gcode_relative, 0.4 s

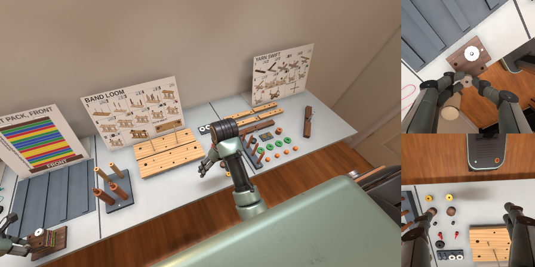R 393 -216 135, 0 0 -100, 0 100 0, 126, tips 0 -75 146, 12 74 147, -12 74 147. L 383 493 99, 0 0 -100, -63 -78 0, 12, tips 0 15 145, 12 -14 146, -12 -15 146. Base. Camera 121 -27 787, 56 -23 -80, -38 -92 0

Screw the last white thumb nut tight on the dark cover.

T2 G91 G1 X-0.7 Y0.6 Z-0.2 A-0.2 B0.1 C-47.9 S0.0
T2 M100 (thumb) 0.0 -7.8 -5.1
T2 M100 (index) 0.0 5.5 -3.1
T2 M100 (middle) 0.0 5.3 -2.3
